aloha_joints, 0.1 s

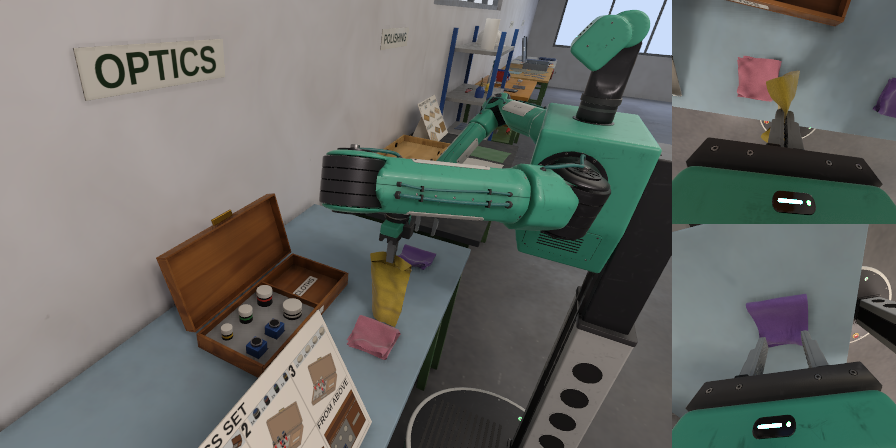R joints 88 58 -125 123 -112 56 -19, 421 -270 118, 1 7 -100, -100 -1 -1, 50. L joints 98 37 -117 128 -99 69 -89, 416 134 227, 0 0 -100, 0 -100 0, 2. Torso joints 777. Base. Camera 155 1039 829, 38 -79 -48, -88 -46 6
[1.713, 0.652, -2.043, 2.233, -1.724, 1.199, -1.555, 0.02, 1.537, 1.006, -2.187, 2.140, -1.959, 0.979, -0.336, 0.45, 0.777, 0.000, 0.000, 0.000]

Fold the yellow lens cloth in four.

[1.713, 0.652, -2.043, 2.233, -1.724, 1.199, -1.555, 0.00, 1.537, 1.006, -2.187, 2.140, -1.959, 0.979, -0.335, 0.45, 0.777, 0.000, 0.000, 0.000]
